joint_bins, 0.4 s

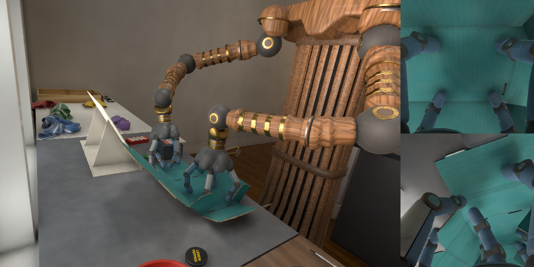R joints 54 73 -112 100 80 -59 -69, 632 -202 896, 0 29 -96, -45 86 26, 10, tips 0 -15 179, 82 0 179, 0 15 179, -83 -1 179. L joints 34 61 -103 102 58 -84 27, 581 42 881, 0 0 -100, -70 72 0, 120, tips 0 70 179, 69 0 179, 0 -70 178, -69 0 179. Torso joints 476. Base. Camera 1061 598 1323, -57 -77 -29, -82 56 11

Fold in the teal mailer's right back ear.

120 144 114 157 104 116 125 14 128 128 128 128 128 128 128 128 128 130 130 129 128 128 128 128 128 128 128 158 128 128 128 129 127 128 128 128 128 128 128 128 127 128 128 128
